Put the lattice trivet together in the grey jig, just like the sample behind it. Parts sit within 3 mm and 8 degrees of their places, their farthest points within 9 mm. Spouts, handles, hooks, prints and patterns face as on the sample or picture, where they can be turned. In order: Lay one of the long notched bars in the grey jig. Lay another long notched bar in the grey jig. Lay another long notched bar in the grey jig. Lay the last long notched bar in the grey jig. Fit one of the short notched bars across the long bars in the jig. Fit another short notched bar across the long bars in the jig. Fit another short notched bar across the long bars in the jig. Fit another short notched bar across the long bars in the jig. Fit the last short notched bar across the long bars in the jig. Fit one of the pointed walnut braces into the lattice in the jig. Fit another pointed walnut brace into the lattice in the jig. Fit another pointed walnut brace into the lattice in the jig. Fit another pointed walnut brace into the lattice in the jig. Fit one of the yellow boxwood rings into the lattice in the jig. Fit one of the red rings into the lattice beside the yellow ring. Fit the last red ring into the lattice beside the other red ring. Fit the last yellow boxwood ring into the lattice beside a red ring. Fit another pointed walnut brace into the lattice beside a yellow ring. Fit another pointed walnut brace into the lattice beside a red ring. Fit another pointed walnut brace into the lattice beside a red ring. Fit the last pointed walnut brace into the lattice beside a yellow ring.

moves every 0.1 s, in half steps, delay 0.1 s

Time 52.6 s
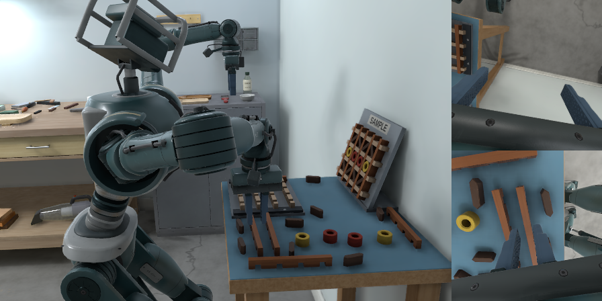C518 R513618459499600501400499493021e489547389 L504562606499600500497500600110e433520623

R500512500500500500500
hold
hold
R500500500
R499500502
R499504515
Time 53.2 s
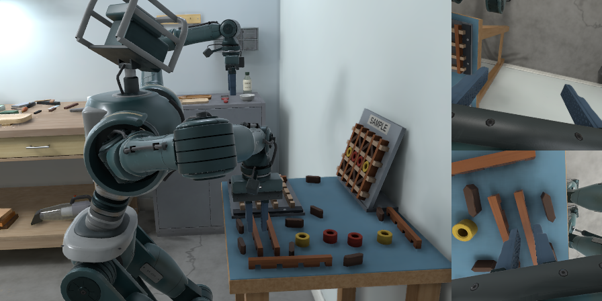C518 R513620458500600501400500494021e490548389 L504563606499600500497500600110e433520623

R498510531
R497518539
R497526537
R498528523
R499524510
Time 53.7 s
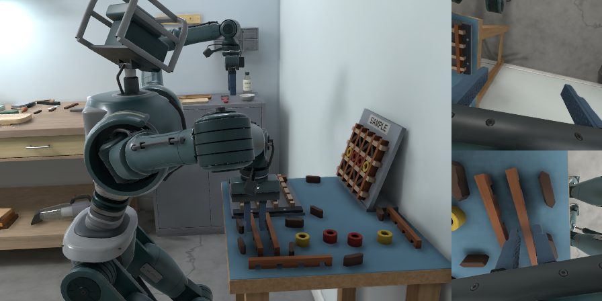C518 R513625466499600500400499494021e498548396 L504563606499600500497500600110e433520623

R499514502
hold
hold
R500500500500500500479
hold
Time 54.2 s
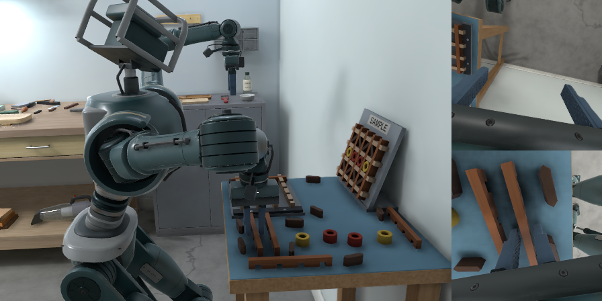C518 R513627467500600501400500494019e499549396 L504563606499600500497500600110e433520623

hold
hold
hold
hold
R500472500
R501448503500498500500e487470500
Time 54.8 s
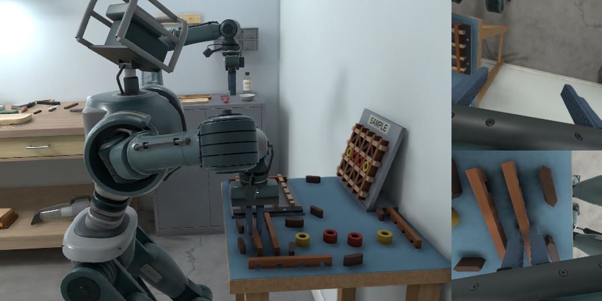C518 R513625467499600501400499494011e498548396 L504563606499600500497500600110e433520623

R504438514500484500500
R504444529499468502500
R507460547499462502500
R507474558500460500500
R509488565500460500500
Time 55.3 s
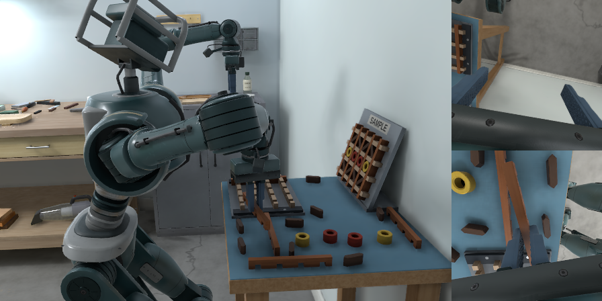C518 R514613475499600500405499469011e502541403 L504563606499600500497500600110e433520623

R510494567500460500500
R509498569501460498500e537492564
R510498567503460499500e531494562
R510498567502460501500
R510500567500460500500
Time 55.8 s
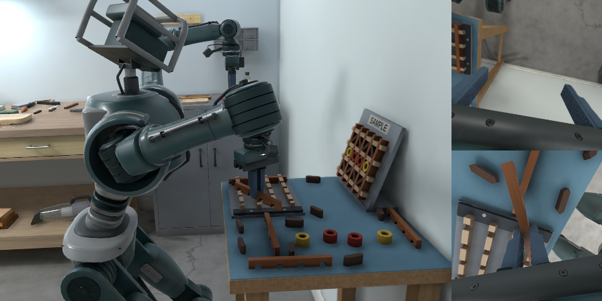C518 R517612493499600500422499437011e511540420 L504562606499600500497500600110e433520623

R508502567500460500500
R508500567501460498500
R510500567502460501500e518506562
R510500567502460501500
R510500567502462501500
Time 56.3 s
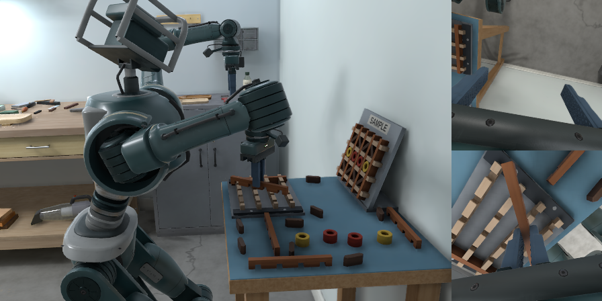C518 R519612510499600500450499413011e517542437 L504563606499600500497500600110e433520623

R510500567501462498500
R510500567501460498500
R508502567501460498500
R508506567500460500500e503512565
R509510565500460500500e499514561
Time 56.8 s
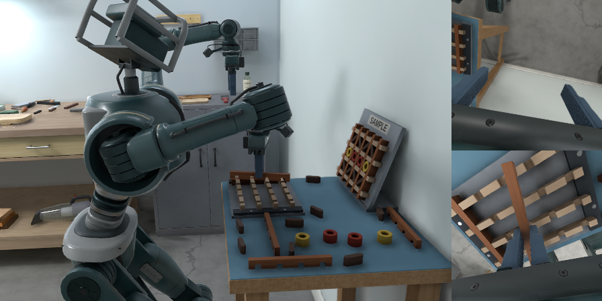C518 R522613528499600500484500401011e519546454 L504562606499600500497500600110e433520623

R509516552502466501500e500518549
R506522536503474499500
R504522518501486498500
R500518506500494500500
R500512500
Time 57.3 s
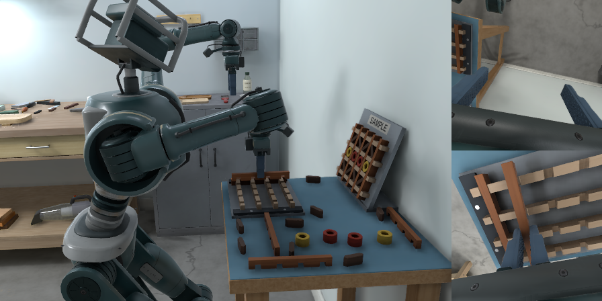C518 R523617536499600500503500400011e519550462 L504563606499600500497500600110e433520623

R501508498
hold
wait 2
R500502500
R500506500501500498500
R500510500
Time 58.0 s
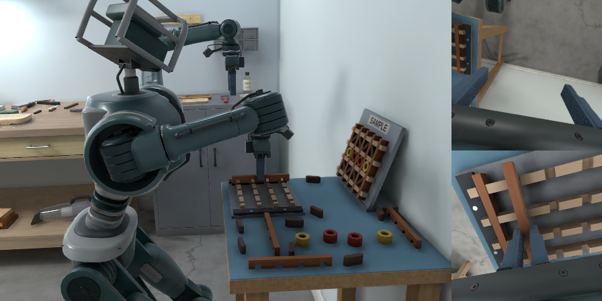C518 R523619536499600500503500400011e520551462 L504563606499600500497500600110e433520623

R500512500
R501514498
R501520498
R501520498
R501520498497500501500
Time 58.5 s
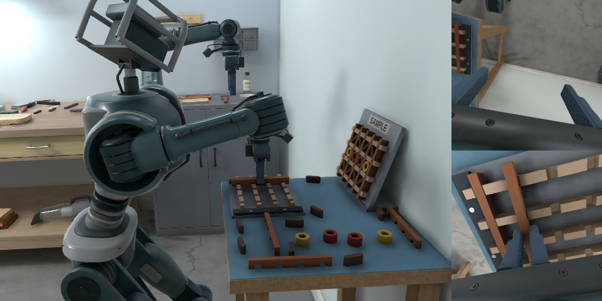C518 R523622536500600501503501400011e520553462 L504562606499600500497500600110e433520623

R499522497
R501526498
R501522498
R499522496
R499526496497500501500
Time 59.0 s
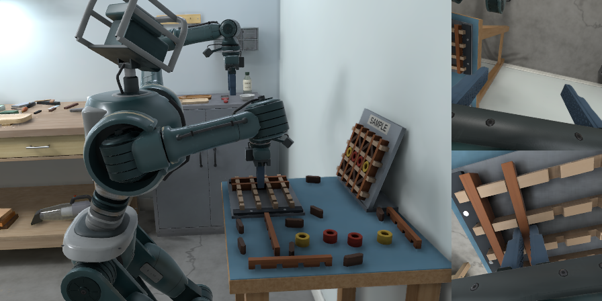C518 R523625536499600500503500400011e520555462 L504562606499600500497500600110e433520623

R499530496
hold
hold
R499538496
R498542493
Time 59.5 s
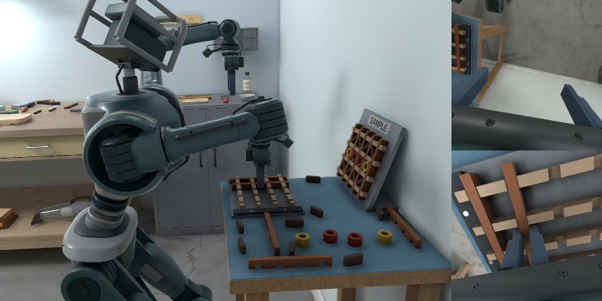C518 R523625536499600500503500400011e520555462 L504562606499600500497500600110e433520623

R498544493
R498540493
R499520496e499502502
R500502500497500501510e497492501
R500498500
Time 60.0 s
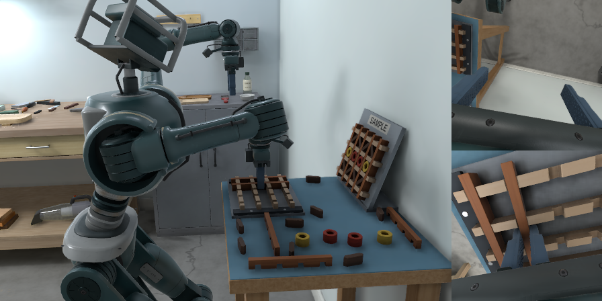C518 R523626536500600500503500400016e520554462 L504563606499600500497500600110e433520623

R500494500500500500500
R498496499
hold
hold
R500474500
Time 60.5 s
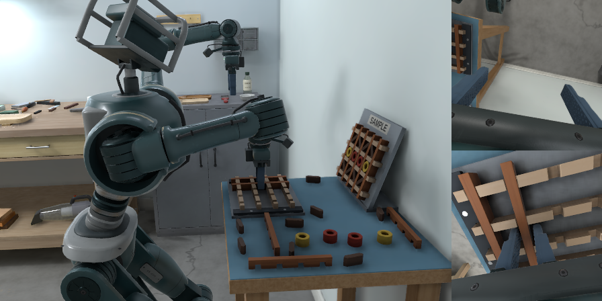C518 R523625536500600500503500400022e520554462 L504562606499600500497500600110e433520623

R501448498500502500500
R502436484500516500500
R499444466500532500500e494460462
R500458445500540500500e496462446
R501474432500542500500e496472433
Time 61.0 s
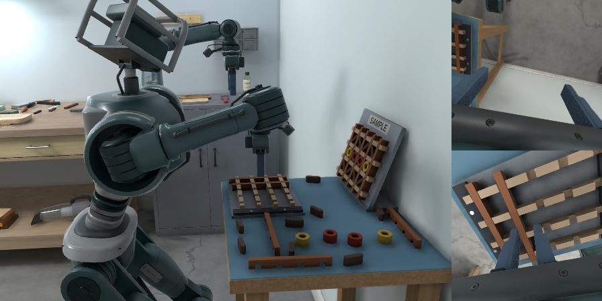C518 R523612529500600500484500401022e519546455 L504562606499600500497500600110e433520623

R501490426499540502500e496482428
R500496423499540502500
R500498423500540500500
R500500422500542500500
R501502424498542499500
